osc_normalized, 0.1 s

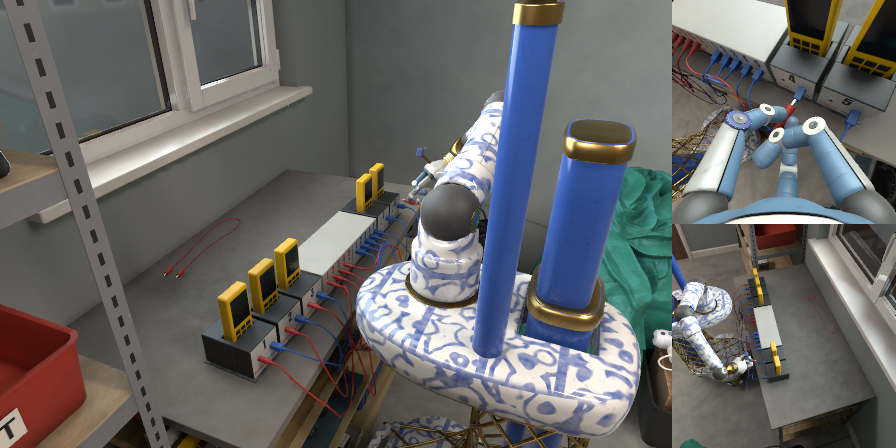R 291 -458 882, 60 46 -65, 10 -86 -51, 11, tips 0 -5 143, -18 -11 95, -5 14 147. Base. Camera -129 816 1501, 42 -78 -47, -89 -46 -4

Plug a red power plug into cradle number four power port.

[0.013, 0.091, -0.092, 0.069, 0.001, 0.022, 0.82, 0.000, 0.000, 0.000, 0.000, 0.000, 0.000, 0.000, 0.000, 0.000, 0.000, 0.000, 0.000]
